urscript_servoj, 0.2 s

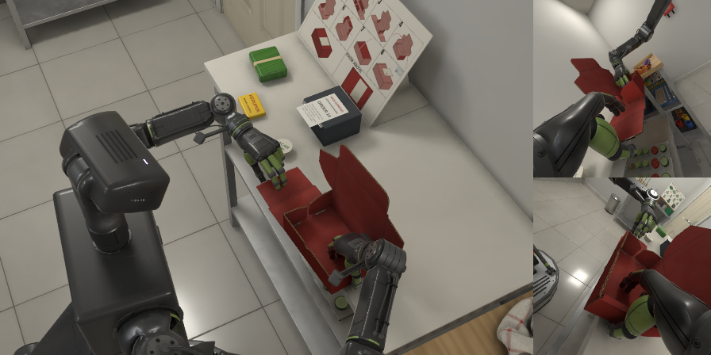R joints 72 25 -79 80 101 -64 -50, 481 -9 866, 0 0 -100, -13 99 0, 70, tips 15 4 124, 24 91 125, 6 86 124, -10 41 65, -22 40 58. L joints -3 48 7 97 117 -71 -76, 402 282 869, 22 -54 -81, -30 75 -58, 65, tips 15 -7 125, 23 -87 125, 6 -86 125, -10 -40 66, -22 -39 60. Torso joints 397. Base. Camera 89 -696 2244, 18 58 -80, 95 -32 -2
servoj([1.2503, 0.4400, -1.3784, 1.4046, 1.7618, -1.1190, -0.8782]) # right
rq_move(69) # right
set_thumb([0.015, 0.004, 0.124]) # right
set_index([0.024, 0.091, 0.125]) # right
set_middle([0.006, 0.086, 0.124]) # right
set_ring([-0.010, 0.041, 0.065]) # right
set_little([-0.022, 0.040, 0.058]) # right
servoj([-0.0446, 0.8372, 0.1235, 1.6848, 2.0492, -1.2474, -1.3281]) # left
rq_move(84) # left
set_thumb([0.015, -0.007, 0.125]) # left
set_index([0.023, -0.087, 0.125]) # left
set_middle([0.006, -0.086, 0.125]) # left
set_ring([-0.010, -0.040, 0.066]) # left
set_little([-0.022, -0.039, 0.060]) # left
set_torso([0.397])
set_base([0.000, 0.000, 0.0000])

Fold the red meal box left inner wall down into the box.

servoj([1.2471, 0.4237, -1.4160, 1.3934, 1.7215, -1.1247, -0.8597]) # right
rq_move(73) # right
set_thumb([0.015, 0.005, 0.124]) # right
set_index([0.023, 0.091, 0.125]) # right
set_middle([0.007, 0.086, 0.126]) # right
set_ring([-0.010, 0.041, 0.064]) # right
set_little([-0.021, 0.039, 0.058]) # right
servoj([-0.0210, 0.8281, 0.0902, 1.7273, 2.0164, -1.2083, -1.2780]) # left
rq_move(82) # left
set_thumb([0.015, -0.006, 0.125]) # left
set_ring([-0.010, -0.040, 0.065]) # left
set_little([-0.021, -0.039, 0.059]) # left
set_base([0.000, 0.000, -0.0001])
